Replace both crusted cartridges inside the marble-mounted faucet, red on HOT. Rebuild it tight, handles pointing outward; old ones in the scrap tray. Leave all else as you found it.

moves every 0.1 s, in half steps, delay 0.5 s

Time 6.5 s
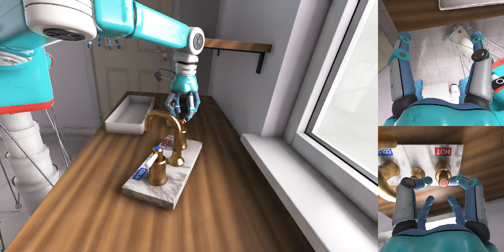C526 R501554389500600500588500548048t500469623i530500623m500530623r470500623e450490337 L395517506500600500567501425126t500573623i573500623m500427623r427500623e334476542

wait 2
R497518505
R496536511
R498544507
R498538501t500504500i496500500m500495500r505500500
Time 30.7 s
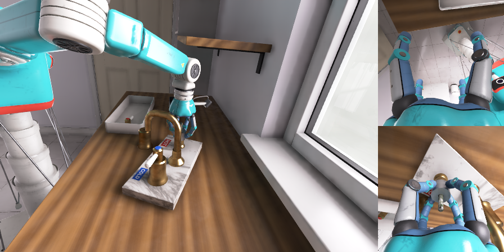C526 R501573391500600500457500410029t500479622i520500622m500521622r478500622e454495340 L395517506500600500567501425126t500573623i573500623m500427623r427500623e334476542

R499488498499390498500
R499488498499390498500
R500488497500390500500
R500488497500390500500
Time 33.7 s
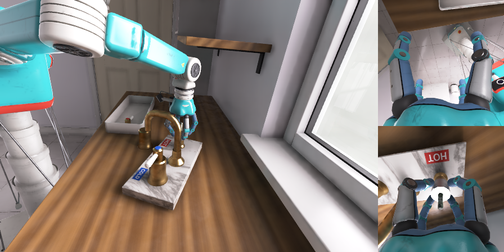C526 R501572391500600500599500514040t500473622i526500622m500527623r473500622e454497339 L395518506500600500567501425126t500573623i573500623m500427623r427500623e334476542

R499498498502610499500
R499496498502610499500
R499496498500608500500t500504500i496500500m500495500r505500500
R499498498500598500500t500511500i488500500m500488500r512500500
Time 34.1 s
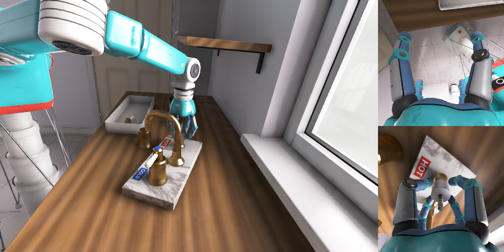C526 R501572391500600500583500444043t500472623i528500623m500528624r471500623e453495340 L394518506500600500567501425126t500573623i573500623m500427623r427500623e334476542

R498498501502580499500t500507498i489500496m500488496r512500496
R497496500502548499500t500501500i497500500m500497500r502500500e500490503
R499496498t500507497i489500496m500488495r512500495
R500492500500502500500t500519491i474500487m500474486r527500486
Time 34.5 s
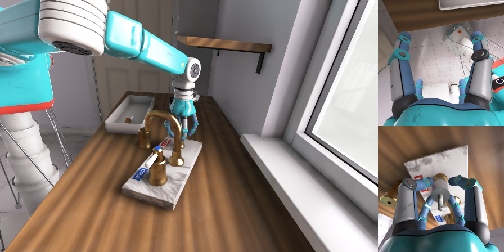C526 R501572391500600500514500401043t500472623i528500623m500529623r471500623e453496340 L395517506500600500567501425126t500573623i573500623m500427623r427500623e334476542

R500490500500494500500t500528483i463500474m500462473r539500473
R500488500500460500500t500529482i462500471m500461470r540500470
R500488500500424500500
R500488500500404500500m500462471
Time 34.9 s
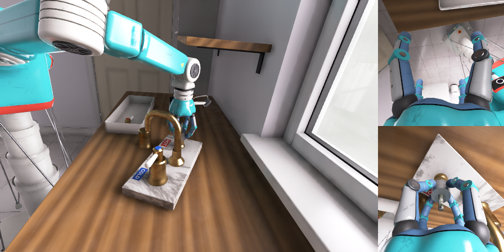C526 R501573391500600500457500410033t500477623i522500623m500523623r477500623e453495340 L395517506500600500567501425126t500573623i573500623m500427623r427500623e334476542

R499488498500396500500i463500472
R499488498499390498500
R499488498499390498500
R499488498500390500500
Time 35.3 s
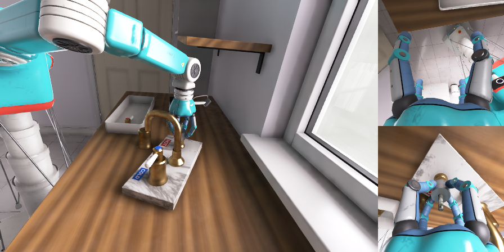C526 R501572391500600500468500405028t500479622i520500623m500521623r478500623e453495340 L395517506500600500567501425126t500573623i573500623m500427623r427500623e334476542

R499490498500390500500
R499490498500390500500
R499490498500390500500e500496500
R500490497500390500500e500496500
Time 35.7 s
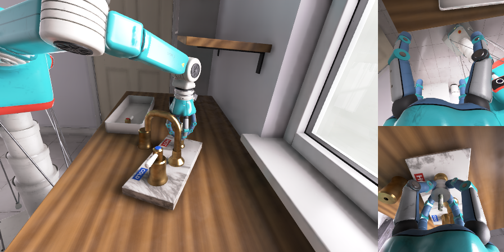C526 R501572391500600500544500410028t500479622i520500623m500521623r478500623e453496340 L395517506500600500567501425126t500573623i573500623m500427623r427500623e334476542

R500490497500390500500e500498500
R500490497499390498500e500500500
R500490497499392498500e500500500
R502490499499398498500e500500500
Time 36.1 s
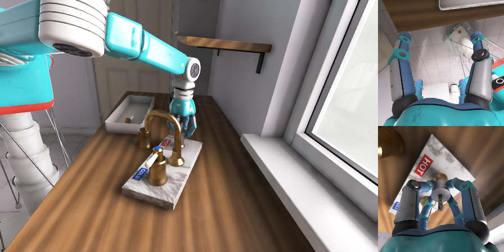C526 R501572391500600500596500472028t500479622i520500623m500521623r479500623e453496339 L395517506500600500567501425126t500573623i573500623m500427623r427500623e334476542

R502490499500410500500e500500500
R502490499500446500500e500500500
Re498494501
hold
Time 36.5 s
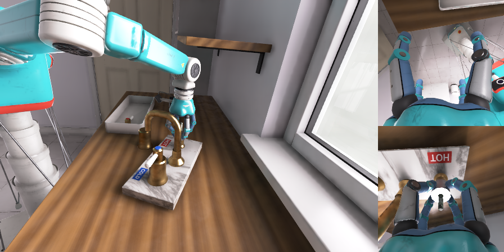C526 R500572391500600500579500561028t500479622i520500623m500521623r479500623e453496339 L395518506500600500567501425126t500573623i573500623m500427623r427500623e334476542

R502490499500500497500
hold
hold
R502494499500502500500t500522488i469500481m500469481r531500481
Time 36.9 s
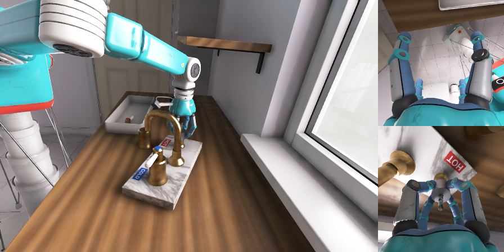C526 R500572391499600500538500593028t500479622i521500623m500521623r479500623e453496340 L395517506500600500567501425126t500573623i573500623m500427623r427500623e334476542

R502496499500504500500t500508497i488500495m500488495r512500495
R502496499500510500500t500499500i501500500m500501500r499500500
R502496499500522500500t500498500i502500500m500502500r498500500
R500498497499548498500t500497500i502500500m500503500r497500500
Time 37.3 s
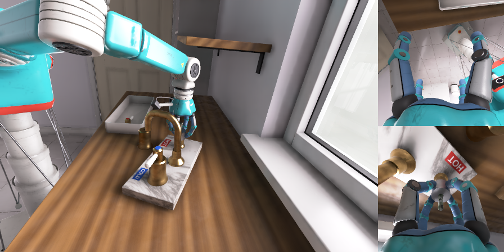C526 R500572391500600500537500593028t500479622i520500623m500521623r479500623e453496340 L395517506500600500567501425126t500573623i573500623m500427623r427500623e334477542

R499498498500572500500t500497500i502500500m500504500r496500500
R497498500502592499500t500495500i505500499m500505500r495500500
R497500500500604500500i505500499
R499500498500608500500t500498500i503500500m500503500
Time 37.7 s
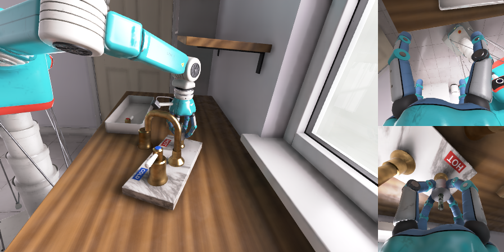C526 R501572391500600500542500591032t500477623i523500623m500522623r477500624e453496340 L394517506500600500567501425126t500573623i573500623m500427623r427500623e334477542

R499498498500610500500
R499498498502610499500r499500500
R497498500502610499500
R497496500500610500500
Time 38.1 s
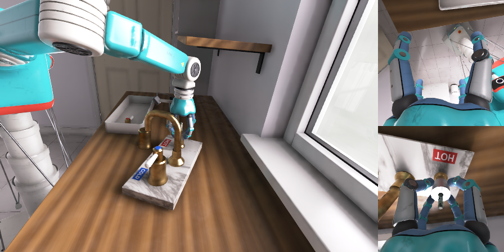C526 R501572391500600500585500552041t500472623i527500623m500527623r473500623e453496340 L395517506500600500567501425126t500573623i573500623m500427623r427500623e334477542

R499496498501610502500e501492504
R499498498502610499500
R499496498502610499500
R499498498502610499500
